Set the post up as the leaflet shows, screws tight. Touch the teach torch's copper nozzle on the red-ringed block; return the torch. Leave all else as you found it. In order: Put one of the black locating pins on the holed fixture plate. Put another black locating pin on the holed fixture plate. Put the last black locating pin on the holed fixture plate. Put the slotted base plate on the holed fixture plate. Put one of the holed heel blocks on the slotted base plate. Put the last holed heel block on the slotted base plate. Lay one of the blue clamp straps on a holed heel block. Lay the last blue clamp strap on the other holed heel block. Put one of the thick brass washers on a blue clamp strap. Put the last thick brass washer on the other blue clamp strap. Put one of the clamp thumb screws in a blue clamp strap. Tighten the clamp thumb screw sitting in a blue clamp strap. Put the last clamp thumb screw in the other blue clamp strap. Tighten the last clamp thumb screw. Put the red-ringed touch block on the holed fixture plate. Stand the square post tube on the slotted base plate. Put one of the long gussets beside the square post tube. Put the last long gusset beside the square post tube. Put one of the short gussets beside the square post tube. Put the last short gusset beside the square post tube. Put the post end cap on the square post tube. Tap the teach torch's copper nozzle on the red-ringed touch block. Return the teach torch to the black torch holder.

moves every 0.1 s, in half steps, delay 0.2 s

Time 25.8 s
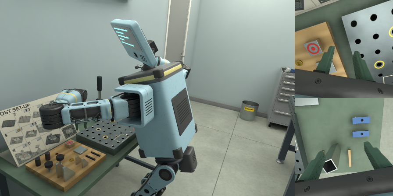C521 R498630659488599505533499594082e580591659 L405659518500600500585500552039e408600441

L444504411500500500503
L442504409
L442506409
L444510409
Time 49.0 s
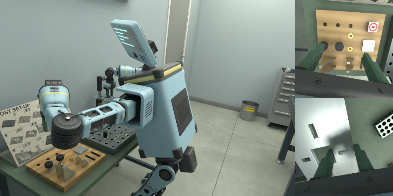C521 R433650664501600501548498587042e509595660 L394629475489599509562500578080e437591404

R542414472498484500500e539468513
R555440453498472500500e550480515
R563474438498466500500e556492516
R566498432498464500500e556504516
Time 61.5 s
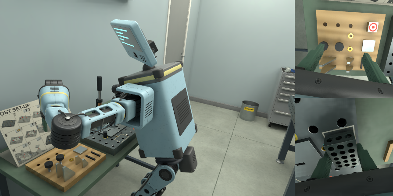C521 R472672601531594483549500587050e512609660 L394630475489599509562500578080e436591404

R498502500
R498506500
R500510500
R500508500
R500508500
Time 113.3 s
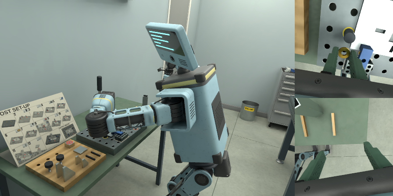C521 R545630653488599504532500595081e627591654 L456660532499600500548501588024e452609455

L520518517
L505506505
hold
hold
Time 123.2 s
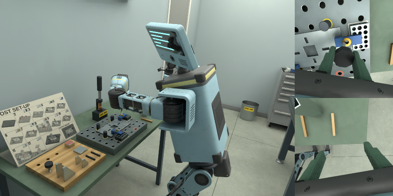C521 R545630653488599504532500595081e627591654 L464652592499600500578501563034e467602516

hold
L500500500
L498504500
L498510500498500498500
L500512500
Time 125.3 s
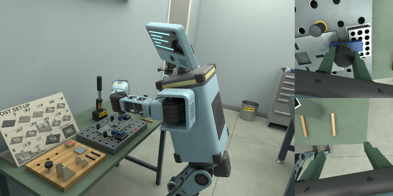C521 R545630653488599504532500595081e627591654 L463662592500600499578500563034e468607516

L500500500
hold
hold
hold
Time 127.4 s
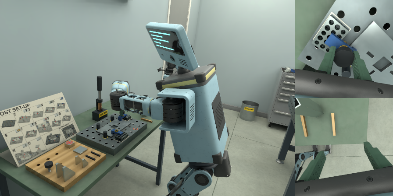C521 R545630653488599504532500595081e627591654 L464662592499600500477500403034e468604516

L498502500500598500511
L498502500500560500500
L500502500500520500500
hold
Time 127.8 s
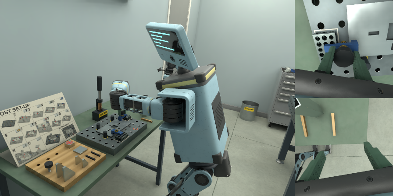C521 R545630653488599504532500595081e627591654 L463663592499600500422500438045e467604515

L500500500500492500500
L500500500500456500500e500494502
L500500500500416500500
L500498500500396500500
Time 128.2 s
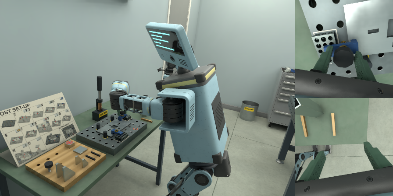C521 R545630653488599504532500595081e627591654 L463663592499600500438500422045e467604516

L500500500500394500500
L500500500500394500500e500502500
L500500500500394500500
L500500500500394500500
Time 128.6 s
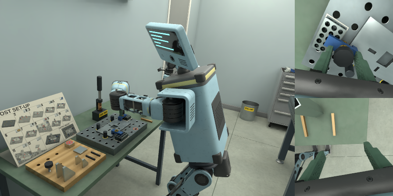C521 R545630653488599504532500595081e627591654 L463663592500600500513500401045e467605516

L500500500500392500500
L500500500500394500500e502500500
L500500500500394500500
L500500500500394500500
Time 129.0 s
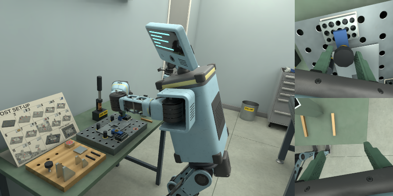C521 R545630653488599504532500595081e627591654 L463663592500600500575500434045e468606515

L502502500500394500500
L500500502500394500500e500504500
L500500500500394500500
L500500500500394500500
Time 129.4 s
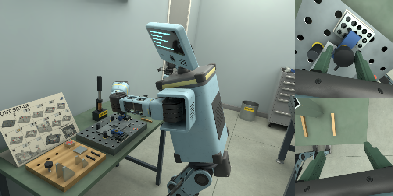C521 R545630653488599504532500595081e627591654 L463663592500600500600500509045e468607516

L500498500500394500500
L500500500500394500500e502502500
L500500500500394500500
L500500500500394500500
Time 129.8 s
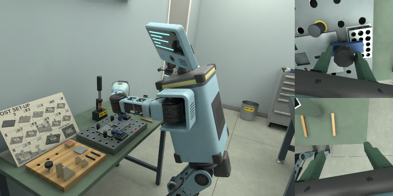C521 R545630653488599504532500595081e627591654 L463663592500600500562501578045e468609516

L502502500500394500500
L500500500502394500500e500506498
L500500500502394500500
L500500500500394500500
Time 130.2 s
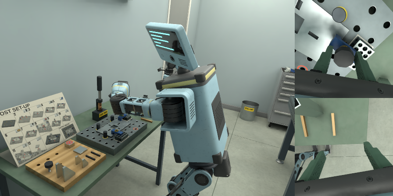C521 R545630653488599504532500595081e627591654 L463662592499600500477500597045e469610516

L500500500500402500460
L500500500500440500460
L500500500500478500460
L500500500500496500490
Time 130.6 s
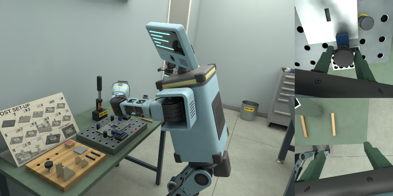C521 R545630653488599504532500595081e627591654 L463662592500600500427500569035e470613516

L500500500500508500490
L500502500500546500490e494490499
L500502500500586500500
L500502500500602500500
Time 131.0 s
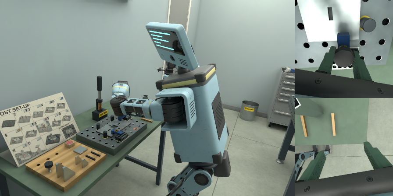C521 R545630653488599504532500595081e627591654 L463662592500600500438500578034e469612516

L500502500500606500500
L500502500500606500500e498488500
L500502500500608500500
L500502500500606500500
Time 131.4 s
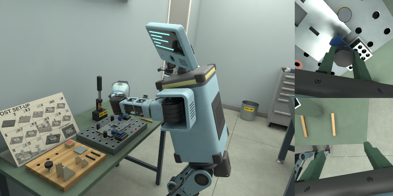C521 R545630653488599504532500595081e627591654 L463662592500600500512500599034e469610516

L500502500500606500500
L500502500500606500500e496490499
L500502500500606500500
L500502500500608500500
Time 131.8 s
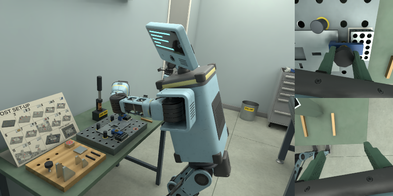C521 R545630653488599504532500595081e627591654 L463662592500600500586500551034e468608516

L500502500500606500500
L500502500500606500500e498490500
L500502500500606500500
L500502500500606500500
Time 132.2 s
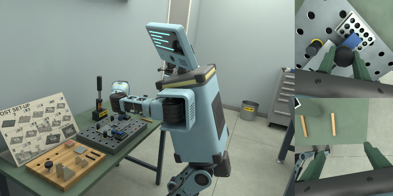C521 R545630653488599504532500595081e627591654 L463662592500600500596500473034e468606516

L500502500500608500500
L500502500500608500500e498492498
L500502500500606500500
L500502500500606500500
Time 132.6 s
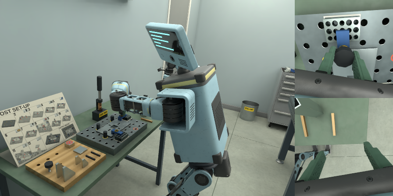C521 R545630653488599504532500595081e627591654 L463663592500600500546500411034e468605516

L500502500500606500500
L500502500500606500500e498494498
L500502500500606500500
L500502500500608500500
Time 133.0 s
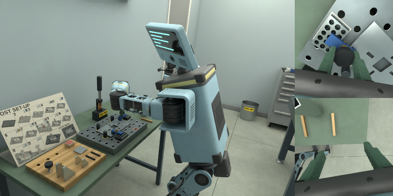C521 R545630653488599504532500595081e627591654 L463663592500600500478500402034e467604516

L500502500500600500500
L500502500500562500500
hold
hold
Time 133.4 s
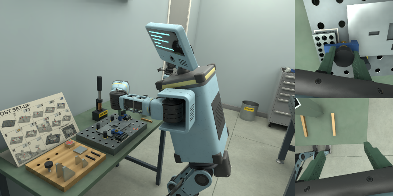C521 R545630653488599504532500595081e627591654 L463663592500600500421499438034e467604516

L500502500500500500500
hold
L500502500500500500511
L500500500
L500498500500492500500e500492500
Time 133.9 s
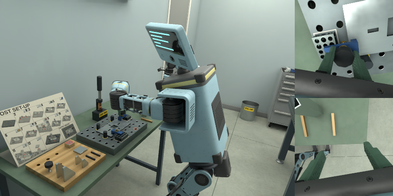C521 R545630653488599504532500595081e627591654 L463663592500600500421499439045e467604516

L500498500500456500500e500494500
L498500500500418500500
L500502500500398500500
L500500500500390500500e500502498
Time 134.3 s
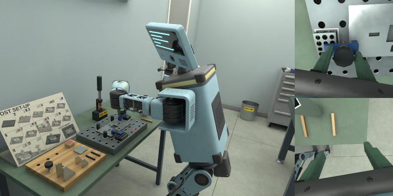C521 R545630653488599504532500595081e627591654 L463663592500600500453500412045e467604516

L500502500500386500500
L500500500500386500500
L500500500500386500500
L500500502500386500500e502502500
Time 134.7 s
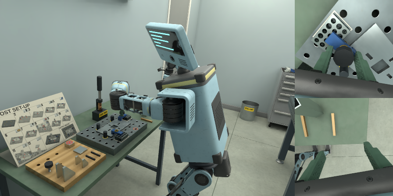C521 R545630653488599504532500595081e627591654 L463663592500600500536500407045e468605516

L500500500500386500500
L500500500500386500500
L500502500500386500500e500504500
L500500500500386500500
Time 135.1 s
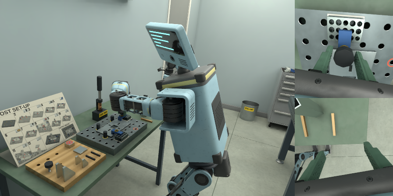C521 R545630653488599504532500595081e627591654 L463663592500600500590500457045e468607515

L500498500500388500500
L500500500500388500500
L500500500500386500500e502504500
L500500500500386500500
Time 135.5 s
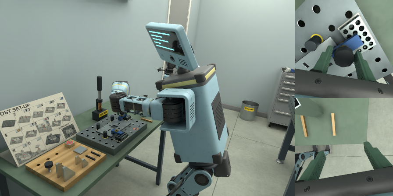C521 R545630653488599504532500595081e627591654 L463663592499600500586501551045e468608516

L500500500500386500500
L502502500500386500500
L500500500500388500500e500506500
L500500500500386500500
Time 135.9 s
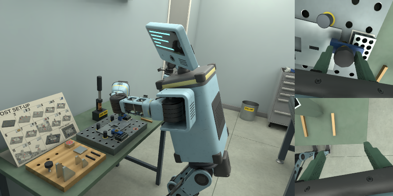C521 R545630653488599504532500595081e627591654 L463663592499600500528501596045e469610516

L500500500502386500500
L502500500502394500460e502508498
L500500500500434500460
L500500500500478500462
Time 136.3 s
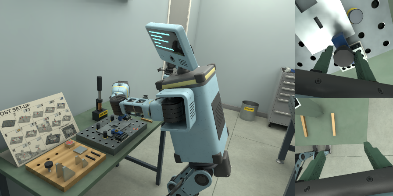C521 R545630653488599504532500595081e627591654 L463663592499600500446500584037e469612515

L500500500
L500500500500508500500
L500500500500548500500
L500500500500592500500
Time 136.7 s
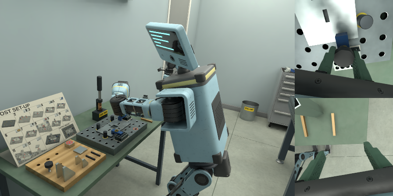C521 R545630653488599504532500595081e627591654 L463663592499600500440500580035e469612516

L500500500500610500500
L500500500500612500500e496486499
L500500500500612500500
L500500500500614500500
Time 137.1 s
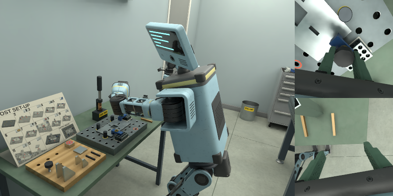C521 R545630653488599504532500595081e627591654 L463663592500600500512500599035e469610515

L500500500500612500500
L500500500500614500500e498488502
L500500500500614500500
L500500500500612500500
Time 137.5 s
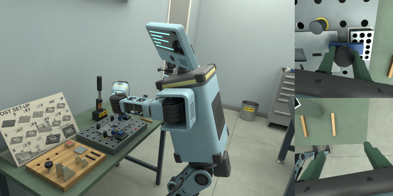C521 R545630653488599504532500595081e627591654 L463663592500600500583500555035e468608515

L500500500500612500500
L500500500500614500500e498490500
L500500500500614502500
L500500500500612500500
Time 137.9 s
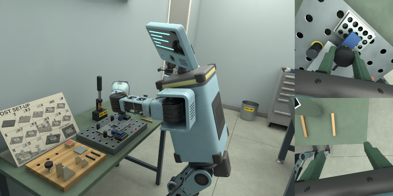C521 R545630653488599504532500595081e627591654 L463663592500600500593500463035e468606516

L500500500500612500500
L500500500500614500500e498490500
L500500500500614500500
L500500500500612500500
